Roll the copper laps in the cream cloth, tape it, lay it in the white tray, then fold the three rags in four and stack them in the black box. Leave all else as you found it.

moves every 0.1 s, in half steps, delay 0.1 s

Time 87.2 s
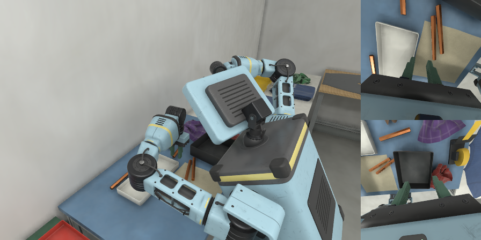C530 R544648524500600499540500591052e621597526 L495679470500600500586500448030e468638399

R467518499500466500500 L511514500500492500500
R466518497500466500500 L509514501500494500500
R464518498500466500500 L509514501500492500500
R465516500500466500500 L509512501500492500500
R465516500501466502500 L512512502500492500500
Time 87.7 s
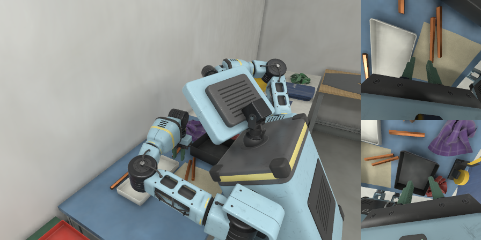C530 R535653524501600500509500600040e612597528 L497683470500600500589500455030e468640400

R466518497501466502500 L512512502500492500500
R466518497500466500500 L509512501500494500500
R465516500500468500500e464514513 L509512501500494500500
R465518500500466500500e464524518 L510512502500492500500
R465518500498466501500e466522512 L510514502500492500500
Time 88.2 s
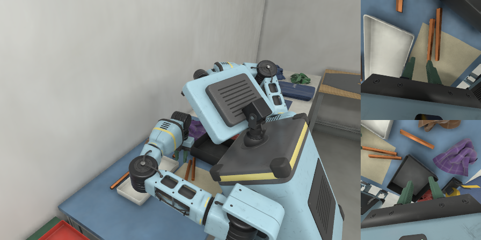C530 R525657523500600500477500597040e602600530 L500686470499600500592500461030e469642401

R466518497498466501500 L511514500500492500500
R466516497501468502500 L511510500500492500500
R466518497501466502500e466520506 L511512500500494500500
R467518499500466500500e466530512 L509514501500494500500
R466520502500468500500e465526509 L510514502500492500500
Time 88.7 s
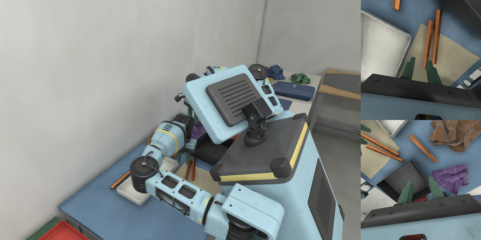C530 R516662523500600500447500585040e593605531 L503689470499600500595500468030e469643402

R467524499500468500500 L510512502502492499500
R469530498501466502500 L509512501500492500500
R470534500501466502500 L508512499500492500500
R470538502500466500500e470532506 L511512500500494500500
R470540502500466500500e469540509 L512514502500494500500
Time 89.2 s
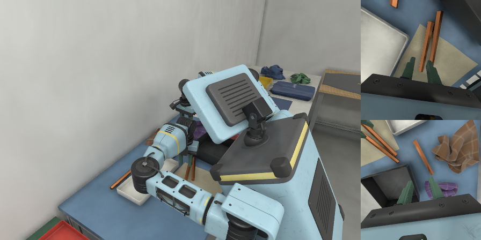C530 R507670523500600500423500564040e584611532 L506693471500600500597500475030e470645403

R472538501500468500500e473538507 L510512502500492500500
R474534500501470502500e475526502 L509510501500492500500
R480526500501478502500 L506508499
R487516501500486500500 L504506500500498500500
R494508501
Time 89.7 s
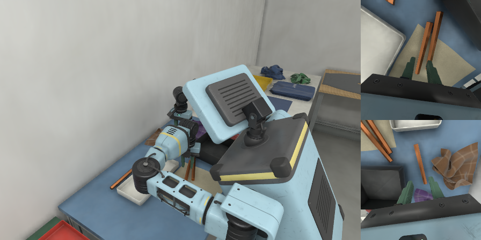C530 R501679523500600500409500541040e576619534 L508696471500600500598500480030e470646404

hold
hold
hold
R512494502 L498504501
R526488504 L498510501
R545480509 L498516501
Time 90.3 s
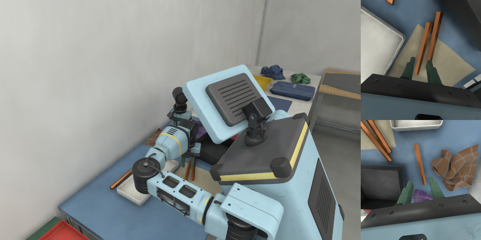C530 R501679523500600500408500540040e576619534 L508696471500600500598500481030e470647404

R564472512 L496520500
R573468512 L496520500
R575466513 L498516501
R575466513 L500512500
R577466512 L500510500
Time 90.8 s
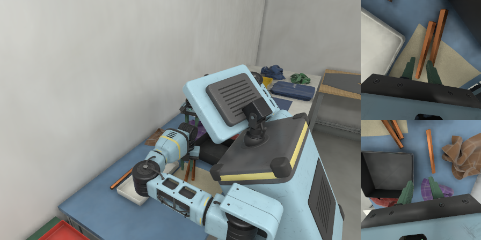C530 R518672526500600500408500540040e593616538 L507701471500600500598500481030e470650404

R577466512 L500508500
R576466515 L500508500
R575468513 L500508500
R577466512 L500510500
R577466512502500499500e566526502 L500510500
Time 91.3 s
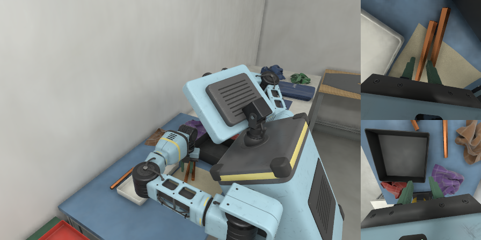C530 R539663530500600500408500540040e614618540 L507703471500600500598500481030e470651404

R575468513 L502510499
R574468514 L500510500
R566468513 L500512500
R550476509
R533486505 L500504500
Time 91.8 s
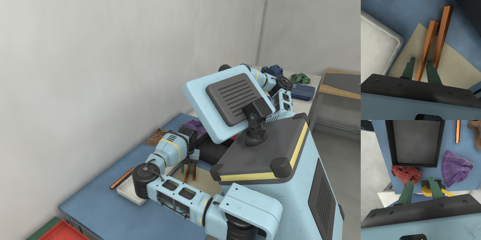C530 R559654533499600500408499540040e631625540 L507706471500600500598500481030e470653403

R516494502
hold
hold
L500500500500500500483
L503500501
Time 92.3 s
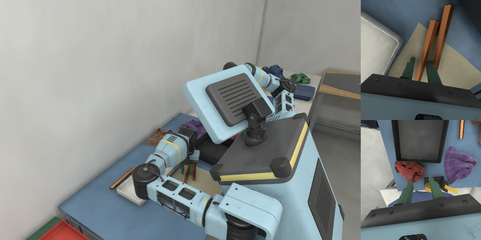C530 R563652534500600500408500540040e634626540 L507706471500600500598500481030e470653403

hold
hold
hold
L502500499500500500494
L504500498
L504500498
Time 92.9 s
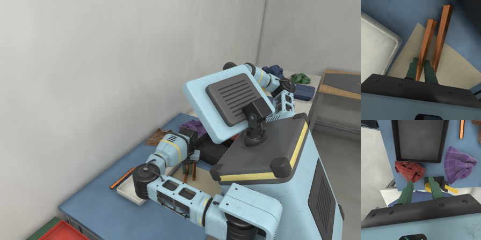C530 R563652534500600500408500540040e634626540 L508706471499600500598501481018e470653404

L504500498
hold
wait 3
R501500502
R503500503500502500500
R506500504
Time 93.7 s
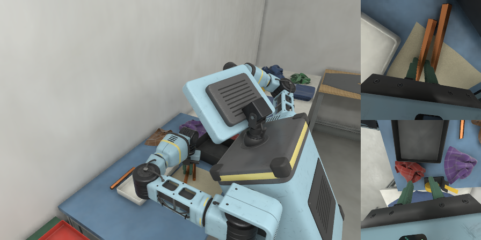C530 R563652534500600500408500540040e634626540 L508706471499600500598501481018e470653404

R507498506500504500500
R509498507500506500500
R512500508501506502500e515498494
R514502512501506502500e518498492
R516500511498506501500e517504495
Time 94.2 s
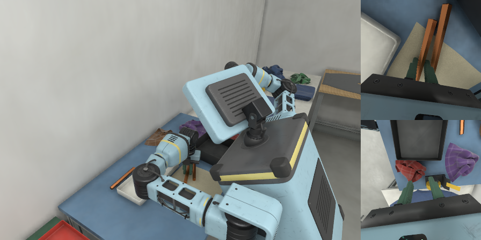C530 R566652535500600500410500544040e636627539 L508706471499600500598500481018e470653404

R516502513498508501500e515506496
R518502512499510503500e519508494
R520502511499510503500e521508493
R521504513499508503500e519510494
R519506514499510503500e522516495
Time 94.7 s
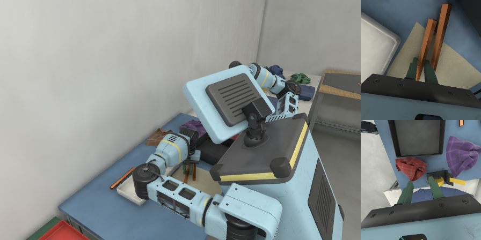C530 R570653539498600499414499550040e641629537 L508706471499600500598500481018e470653404

R521508513496510502500e520518496
R520508511494510502500e520520496
R518510512495510504500e519518494
R517512510495508504500e517520495
R515514509494508502500e514526498
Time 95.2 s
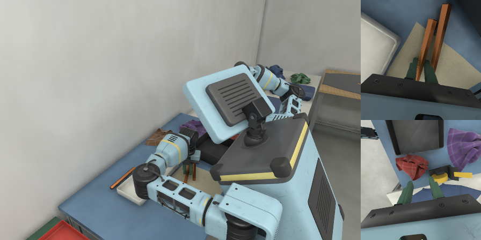C530 R575655542494600496419498558040e647633536 L508706471500600500598500481018e470653404

R512516508493508503500e509530501
R509518505493506505500e513532499
R506518504493504505500e506526499
R501518502493504503500e501526502
R498520501491502504500e496530506
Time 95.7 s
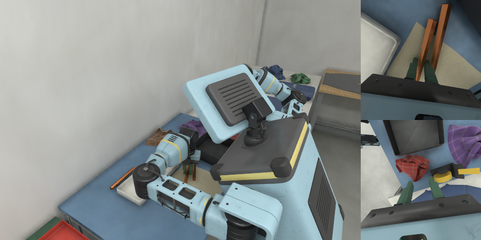C530 R578659544490599490422498563040e650641536 L508706471499600500598501481018e470653404

R493518499493502505500
R488516497493500505500e492528506 Le499498498
R484520494493498503500e489528509
R481514495494496502500e482524510 Le501498502
R477514492494496502500e479524511
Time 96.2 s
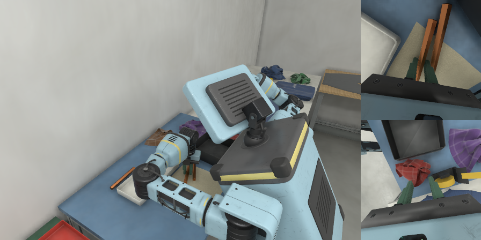C530 R575664543486598483422500563040e648649537 L508706471499600500598501481018e470653404

R475510491494496502500e477522512
R474510490496494502500e472516512
R471508489498492501500e469514513
R468504487498492501500e471508513
R468500487500492500500e471504513
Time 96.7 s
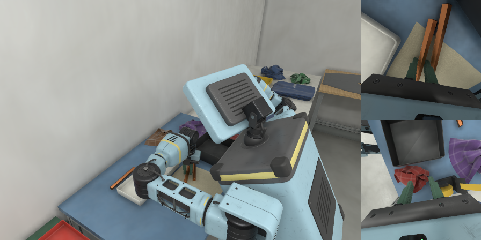C530 R568667540486597478419502558040e641655541 L508706471499600500598501481018e470652404

R468500487502492499500e466500512
R470498485504490498500e468500512
R470496485504490498500e465490511
R470494487504492498500e467486510
R473492488506492498500e469486509
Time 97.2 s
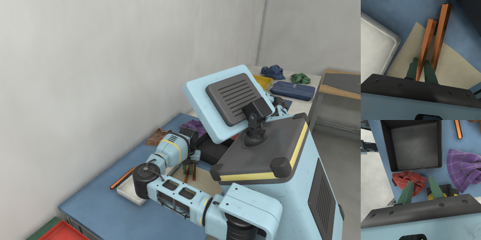C530 R559667536489597479414501551040e631654544 L508706471499600500598500481018e470652404

R475490487507492497500e471484508
R477490488507494497500e475482507
R478490490507494497500e472480506
R481488491507494497500e474480505
R483488492507494497500e477476503
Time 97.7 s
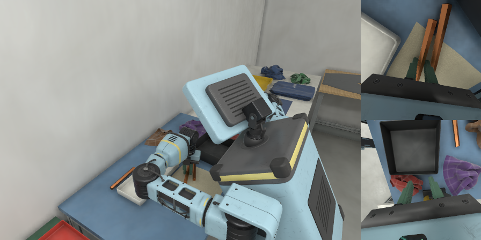C530 R553664533494599485411501545040e623650546 L508706471499600500598501481018e470653404

R486490493507496497500e479480502
R487490495507496497500e484480503
R489490494509496496500e484478503
R491490495507498497500e487478499 Le500500500
R491492495506498498500e493480499
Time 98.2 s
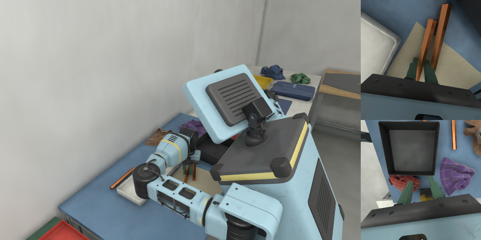C530 R549661531498600493409501541040e618644546 L508706471499600500598501481018e470652404

R492492497506498498500e491484499
R495492498506498499500e493486499
R497494499506498498500e491490499
R497494499504500498500e491492499
R497496499502500499500e497492499
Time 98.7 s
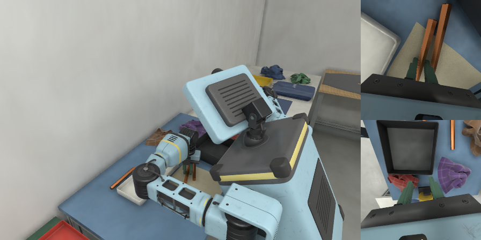C530 R547659530500600499408500540040e615639546 L508706471499600500598500481018e470653404

hold
hold
hold
R488504498 L500494500
R477510497e487490499 L500488500
